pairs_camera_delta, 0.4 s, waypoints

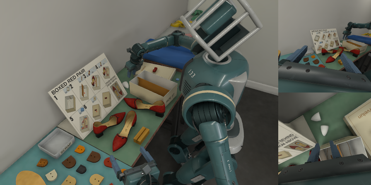R -50 -117 1379, -22 59 77, 71 -45 54, 33. L -39 222 766, -48 -50 73, 87 -12 48, 110. Base. Camera 924, -3 -77 -64

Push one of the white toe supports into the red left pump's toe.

R: position x=-40 y=+16 z=+77 rotation rx=-13.0 ry=+17.0 rz=+1.4 grip=+18 | L: position x=+0 y=+0 z=+0
